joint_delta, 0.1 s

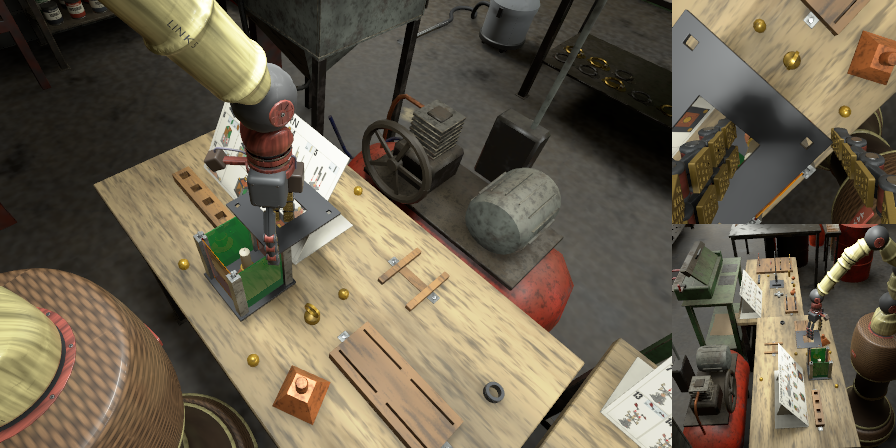R joints 14 -4 41 109 -2 34 43, 437 -109 273, -1 -2 -100, -83 -56 2, 83. Torso joints 363. Camera 139 -424 863, 51 34 -79, 61 -79 6

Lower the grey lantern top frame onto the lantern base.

R463477532550517439522491
